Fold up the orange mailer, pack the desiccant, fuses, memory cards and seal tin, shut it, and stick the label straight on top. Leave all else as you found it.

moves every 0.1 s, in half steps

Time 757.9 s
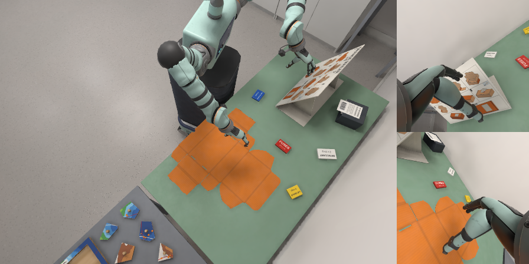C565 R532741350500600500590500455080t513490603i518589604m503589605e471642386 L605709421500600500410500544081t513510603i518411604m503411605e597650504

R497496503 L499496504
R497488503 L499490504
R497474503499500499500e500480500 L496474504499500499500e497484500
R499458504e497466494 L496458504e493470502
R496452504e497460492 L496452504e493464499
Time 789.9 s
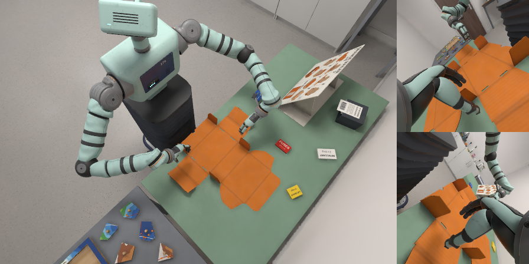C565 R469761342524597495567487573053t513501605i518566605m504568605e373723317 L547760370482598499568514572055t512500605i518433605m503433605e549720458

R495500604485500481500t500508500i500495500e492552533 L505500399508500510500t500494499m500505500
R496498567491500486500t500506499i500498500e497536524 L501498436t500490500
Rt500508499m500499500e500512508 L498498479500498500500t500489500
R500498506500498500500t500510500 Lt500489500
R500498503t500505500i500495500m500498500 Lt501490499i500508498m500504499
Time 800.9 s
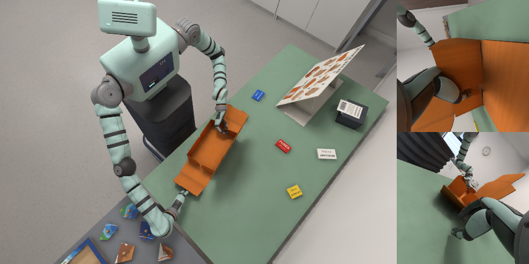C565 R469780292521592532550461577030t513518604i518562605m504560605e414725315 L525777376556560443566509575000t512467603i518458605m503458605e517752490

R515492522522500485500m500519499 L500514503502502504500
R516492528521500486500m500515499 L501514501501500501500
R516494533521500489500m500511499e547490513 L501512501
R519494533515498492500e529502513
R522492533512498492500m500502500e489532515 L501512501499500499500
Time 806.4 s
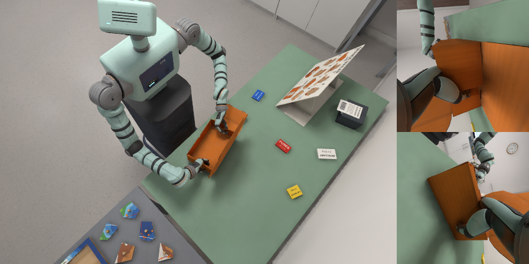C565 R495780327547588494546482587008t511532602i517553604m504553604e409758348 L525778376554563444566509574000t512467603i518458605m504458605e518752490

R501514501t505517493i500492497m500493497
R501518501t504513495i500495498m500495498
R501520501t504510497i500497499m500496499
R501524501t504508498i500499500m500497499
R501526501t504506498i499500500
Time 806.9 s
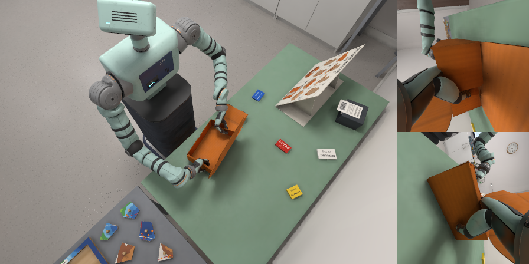C565 R495780327547588494546482587008t510531602i518553604m504552604e409758348 L525778376554563444566509574000t512467603i518458605m504458605e518752489

Rt503506498i500501500m500498499
R501524499t503506498
R501522499t503506499i500502500
Rt503505499
Rt503510497i500498499m500498499
Rt504519492i500491497m500495498
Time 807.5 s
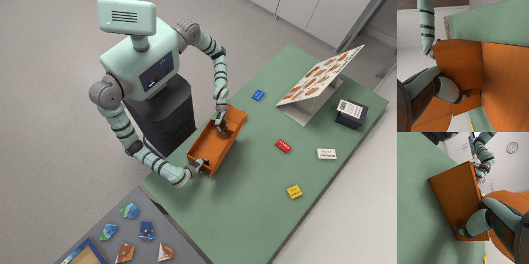C565 R495781327546589494546482587010t511530603i517554604m504551604e409758348 L525778377554563444566509574000t512467603i518458605m504458605e518752489

Rt505523489i500489496m500494497
Rt505525489i500489497m500492498
Rm500492497
Ri499491497
hold
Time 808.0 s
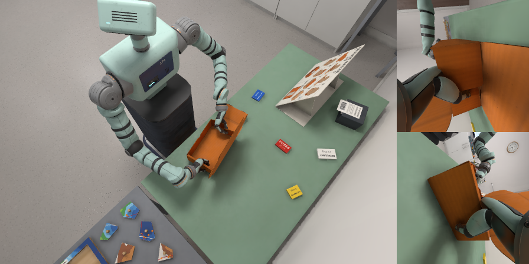C565 R495780327546589494547482587005t511531603i518549603m503549604e409758348 L525778377554563444566509574000t512467603i518458605m504458605e518752489

Rt505524488
R501520499t504521491i500494498m501495498 L501510499t505483493i499513494m500507497
R501518499t504518492i500496498 Lt501497499i500502499m500501499
R501514499t504516494i500497499m501496499 L501508499t500501500i500499500m500499500
R501512499t504515494i500498499 L501506499t500502500i501499500m500499500
R501510499t503514495i500498500m500497499 L499500501t500502500i501498500m500498500
Rt503513495i500499499 L492488509t500502500i500498500m500497500
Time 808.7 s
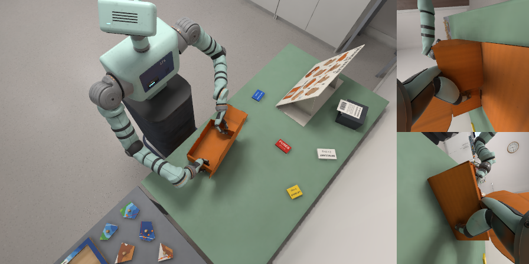C565 R495780327546589494547482587006t512531603i517550603m504549604e409758348 L525777377554563444566509574002t511470604i517455606m504456605e518752490

Ri500499500 L485476516500500500500t501507500i500490500m500491500
R500510500t503512496 L483466519503500503500t501510501i500489500m500489500
L487460518506500508500m500490500
Rt502511496 L496454513512500519500t501504501e531482496
L508454510519498530500t501500500e552468485
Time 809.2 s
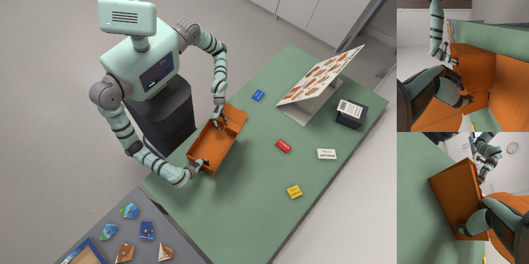C565 R495780327546588494546482587006t512531603i517550603m504550604e409758348 L521768382549569447566510575023t512479605i517444606m504444605e521749492

Rm500497499 L513458509522498533500e563456484
L521464519522500533500
L536474535520500534500
L551486554520500534500
L563494570519500533500e531420555
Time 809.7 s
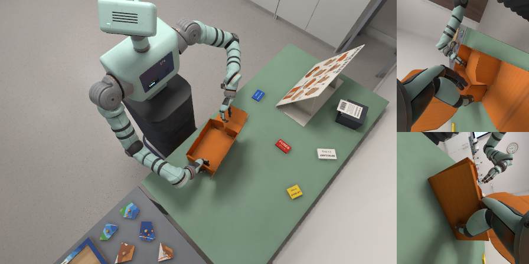C565 R495780327546588494546482587006t512531603i517550603m503550604e409758348 L528761390525590463561515578022t513478604i517444606m504443605e536732495

L571498580517500535500e516428554
L574502583519498536500e507438546
Ri500499499 L570506577517498535500
L564520569514500532500
L552536555510500525500
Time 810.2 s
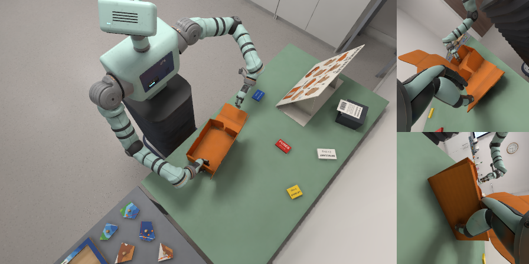C565 R495780327546588494546482587006t512531603i517550603m503550604e409758348 L544762410497597477555521581022t513478604i517444606m504443605e538718506

Ri500499500 L531552534502500515500
L515562516496500510500
L505566507496500507500
L500556503496498504500
L500528500
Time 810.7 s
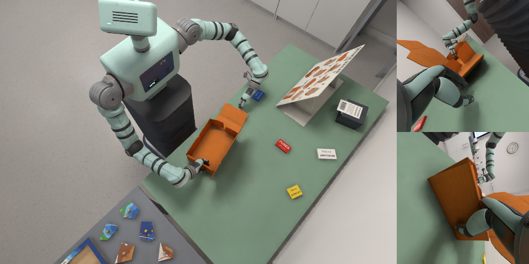C565 R496780327546588494546482587006t512531603i518551603m503550604e409758348 L550778417484596476552529580022t513478604i517444606m504443605e534728504

hold
L499498499
hold
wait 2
L500498497
hold
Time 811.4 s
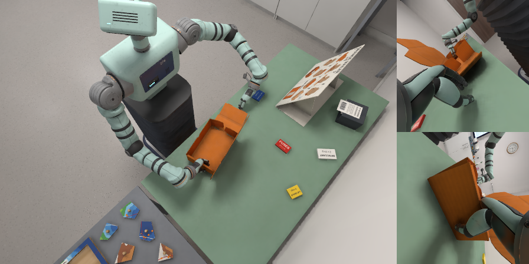C565 R496780327546588494546482587006t512531603i518551603m503550604e409758348 L550781417484596475552529580022t513478604i517444606m504443605e534728504

hold
L491496489488500508500t500501500i500498500m500498500
L482494481477500514500t500507500i500493500m500492500
L482494478475498515500t500512500i500487500m500484500
L483492477478498515500t500514500i500486500m500481500
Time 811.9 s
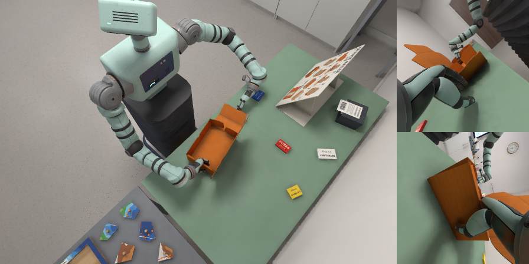C565 R496780327546589494546482587006t512531603i518550603m503549604e409758348 L548780414477590463548544576033t513483605i518437606m504437605e530734503

L483494474479500514500m499483499
L483496471481500512500m499488499
L481494470483500509500
Rt503513496i500497500m500495499 L480490468488500508500m500498500
L477482466489500506500m500501500
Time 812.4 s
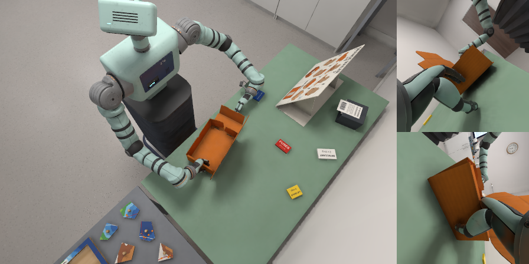C565 R496780327546588494546482587006t512531603i518550603m503550604e409758348 L543778407468580449543560567056t513493604i518428606m503421604e527741498

L474472460488500505500m500502500
Ri500498499 L471464452483500498500m500502500
Rt502514495 L466462445478502488500m500501501
L463464437476502479500m500502501
Rm500497498 L460470431477500474500m500503501e487524472
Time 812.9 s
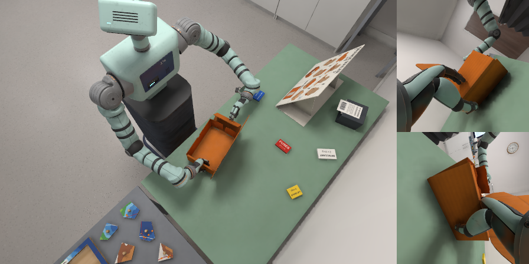C565 R496780327546588494546482587005t512531603i518549603m503548605e409758348 L534769392471570435548569554055t513494604i518428606m503425605e524747492

Rt503514495 L463480437480500471500m500503500
L469490448484500472500
L472498456490498475500
L473504462499494477500
L474508472512490478500i501502499
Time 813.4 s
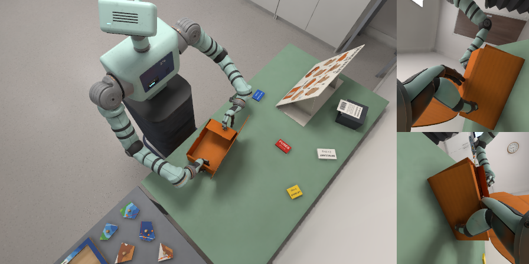C565 R496780327546589494546482587005t512531603i518549603m503549605e409758348 L526767378489567427563561547054t513494604i517427605m503428605e520752486

L475512480523486478500
L484514485526484480500
L494512486525486482500
L498506490515492489500
L500502497506496497500i500502501
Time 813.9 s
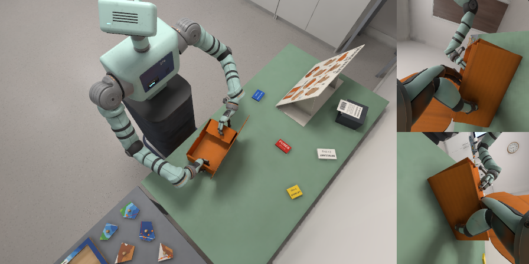C565 R496780327546589494546482587005t512531603i518549603m503549605e409758348 L523770374509580441565540565054t513494604i518428604m503428605e526748485

Lt500499500
hold
hold
hold
L503506497508496494500t500497500i500501500m500503500
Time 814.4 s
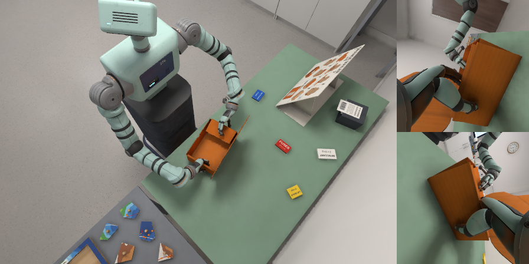C565 R496780327546589494546482587005t512531603i518549603m503549605e409758348 L524770374510581442564540565054t513494604i518428605m503428605e526748485

L504514496515492489500t500495500m500508500
L504516496517492491500t500495500m500505500
Rt502514495 L504514498515492492500t500495500i500501500m500505500
L503514500512492492500t499500500
L501514501511494491500t500494500i500505500
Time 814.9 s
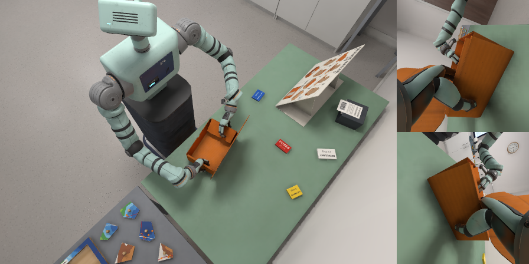C565 R496780327546589494546482587005t512531603i518549603m503549605e409758348 L525775374520586454562525574045t513489604i518428605m503434605e527748482

L501512501510494492500
L503508500507494495500t501493500i500506500m500502500
Rm501496498 L501504499504498498500t500495499i500506500m500503500
Lt500494499i500506500m500505500
L500500500t500493499i499507500
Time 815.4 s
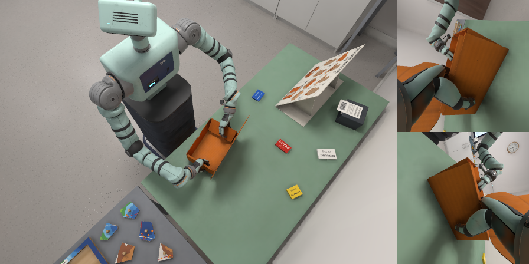C565 R496780327546589494547482587005t512531603i518549603m503549605e409758348 L526777374525588459560519577037t513484604i518432605m503436605e526749481

Lt501491499i499507499m500505499
Lt501490498i500507499m500505499
Lt501488498i500507499m500505499
L500498500t501487497i500507499m500505499
L500500503t501486497i500507499
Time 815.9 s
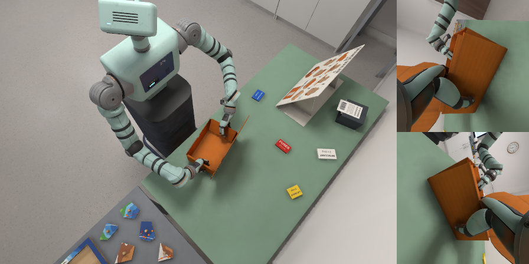C565 R496780327546589494546482587005t512531603i518549603m504549604e409758348 L526777375525588459560519577029t512481604i518438605m503441605e526748481

Rt503514495 L502500504t501486497i500508499m501505499
L503500503t502486497i500509499m501506499
L504500504t502486497i500511498m501508498
L503502506t502485496i499512497m500509497
L502502504t502485496i499513497m500510497
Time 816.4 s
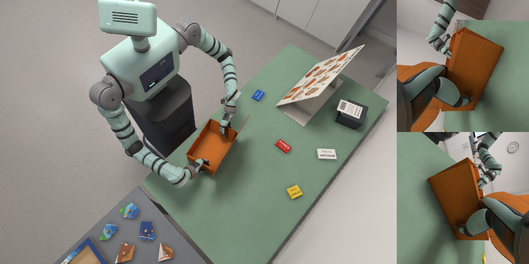C565 R496780327546589494547482587005t512531603i518549603m504549605e409758348 L527778376525588459561519577023t512475603i518439605m504441605e526748482

L503502503t502485495i499514496m500511496
L503504503t503485495i500515496m500511496
L501506501t503484495m500512496
Ri500499500 L501508501t504484495i499514496
L501510501t504483494i499514496m500511496
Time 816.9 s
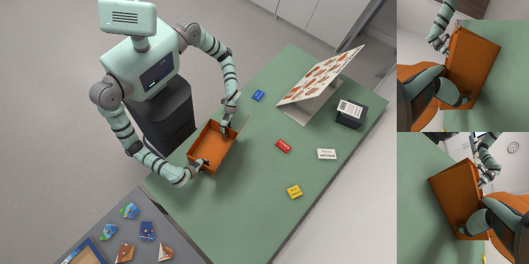C565 R496780327546589493547482587005t512531603i518549603m504549605e409758348 L527779376525588459561519577015t511472602i518443604m503445605e526748483

L500514500t505483494i499514496m500511496
L500516500t505482494i499514496m500511496
Lt506482493
Lt505480491i500512495m501507497
hold
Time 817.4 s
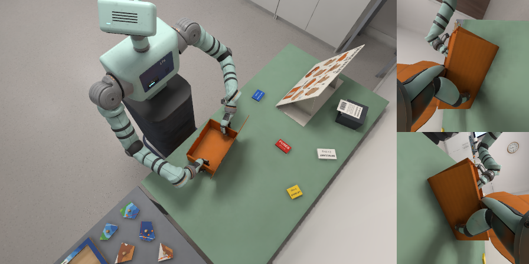C565 R496780327546589493547482587005t512531603i518549604m504549605e409758348 L527780377525588460560519578008t510469602i517448604m503449604e526748483

Lt505479491i500512495m501507497
hold
Lt505483493i499509497m500505498
L498516496t505487495i499505498m500503499
L498518496t504490497i500503499m500502499
